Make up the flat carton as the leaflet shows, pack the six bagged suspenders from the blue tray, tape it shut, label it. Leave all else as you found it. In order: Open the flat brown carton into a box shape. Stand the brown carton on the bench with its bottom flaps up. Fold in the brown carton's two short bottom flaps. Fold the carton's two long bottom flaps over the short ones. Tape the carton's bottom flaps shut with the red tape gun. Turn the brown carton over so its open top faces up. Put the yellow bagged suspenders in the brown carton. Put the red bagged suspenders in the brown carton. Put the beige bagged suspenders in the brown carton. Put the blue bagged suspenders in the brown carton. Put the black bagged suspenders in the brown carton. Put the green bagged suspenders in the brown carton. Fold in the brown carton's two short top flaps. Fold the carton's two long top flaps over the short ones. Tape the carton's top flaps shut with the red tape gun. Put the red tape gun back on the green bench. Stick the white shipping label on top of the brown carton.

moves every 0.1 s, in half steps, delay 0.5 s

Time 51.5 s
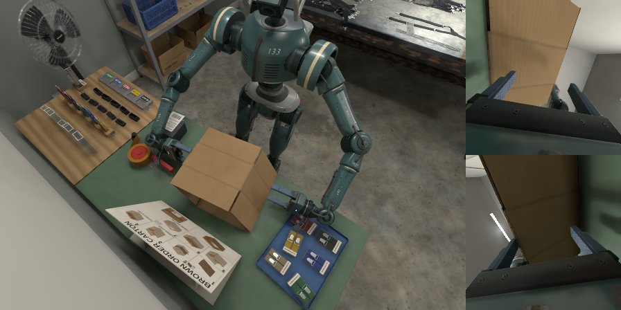C559 R452715376589500455500600500105e432683462 L531715336411500545500400500105e613684370

R551522477 L482504508
R546528480 L474504511
R537534483509500508507 L465506517
R532538486 L464506519
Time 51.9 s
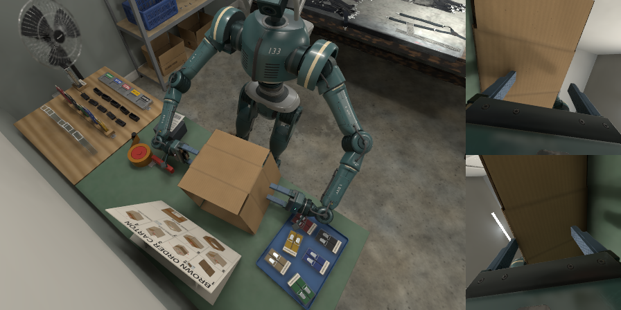C559 R460713371589498455502600498106e433683461 L531715336410501545499400500105e613684370

R522542491 L468506517
R520542493
hold
L467506518506502511500
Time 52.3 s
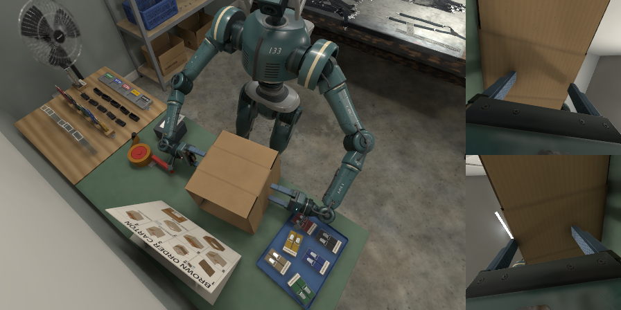C559 R469710367589494455505600496108e435684459 L532715335410504544497400502104e614682370

hold
hold
R515532495504500504500 L471506517
R514524497504500501500 L474504514
